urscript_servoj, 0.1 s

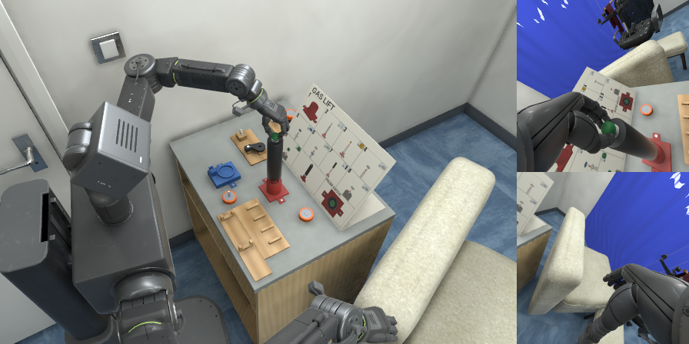R joints -5 133 -1 123 97 -33 46, 466 -325 1047, 0 0 -100, 100 0 0, 81, tips 13 -10 103, 18 89 104, 3 90 105, -11 90 102, -24 88 86. L joints 112 77 -105 114 93 -56 6, 497 289 1017, 3 -2 -100, -85 52 -4, 14, tips 13 -26 104, 20 -53 105, 5 -52 106, -9 -36 47, -19 -35 42. Torso joints 672. Base. Camera 191 -519 1865, 19 61 -77, 95 -31 -1
servoj([-0.0812, 2.3250, -0.0111, 2.1487, 1.6888, -0.5712, 0.8069]) # right
rq_move(0) # right
set_thumb([0.013, -0.010, 0.103]) # right
set_index([0.018, 0.089, 0.104]) # right
set_middle([0.003, 0.090, 0.105]) # right
set_ring([-0.011, 0.090, 0.102]) # right
set_little([-0.024, 0.088, 0.086]) # right
servoj([1.9622, 1.3406, -1.8241, 1.9843, 1.6309, -0.9708, 0.1099]) # left
rq_move(210) # left
set_thumb([0.013, -0.026, 0.104]) # left
set_index([0.020, -0.053, 0.105]) # left
set_middle([0.005, -0.052, 0.106]) # left
set_ring([-0.009, -0.036, 0.047]) # left
set_little([-0.019, -0.035, 0.042]) # left
set_torso([0.672])
set_base([0.000, 0.000, 0.0000])

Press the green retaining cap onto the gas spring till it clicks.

servoj([1.9607, 1.3410, -1.8251, 1.9857, 1.6288, -0.9688, 0.1110]) # left
rq_move(255) # left
set_thumb([0.015, -0.042, 0.099]) # left
set_index([0.018, -0.042, 0.102]) # left
set_middle([0.005, -0.045, 0.102]) # left
set_little([-0.018, -0.035, 0.042]) # left
set_base([0.000, 0.000, -0.0005])
